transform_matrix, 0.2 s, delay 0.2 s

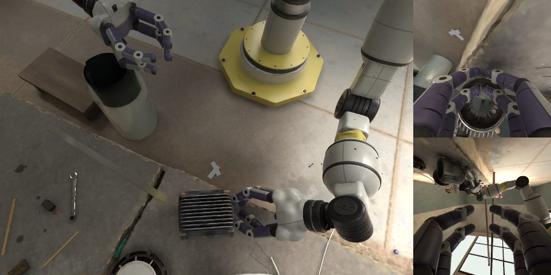R 681 -112 535, 0 98 -17, -100 0 0, 39, tips 29 -33 235, 29 33 235, -29 33 235, -29 -33 234. L 828 351 237, 34 -64 -69, 70 66 -27, 7, tips 30 16 235, 29 -16 235, -29 -17 234, -29 16 235. Camera 985 324 1072, -32 -26 -91, -64 77 1
right matrix: -0.003 -1.000 0.005 0.681 -0.174 0.005 0.985 -0.112 -0.985 0.002 -0.174 0.535; gripper: 0.039; thumb: 0.029 -0.033 0.235; index: 0.029 0.033 0.235; middle: -0.029 0.033 0.235; ring: -0.029 -0.033 0.234
left matrix: -0.629 0.698 0.343 0.828 0.388 0.663 -0.640 0.351 -0.674 -0.269 -0.688 0.237; gripper: 0.007; thumb: 0.030 0.016 0.235; index: 0.029 -0.016 0.235; middle: -0.029 -0.017 0.234; ring: -0.029 0.016 0.235

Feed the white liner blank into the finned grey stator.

right matrix: -0.003 -1.000 0.006 0.681 -0.174 0.006 0.985 -0.112 -0.985 0.002 -0.174 0.536; index: 0.029 0.032 0.235
left matrix: -0.690 0.671 0.272 0.834 0.359 0.643 -0.677 0.338 -0.629 -0.370 -0.684 0.234; middle: -0.029 -0.016 0.235
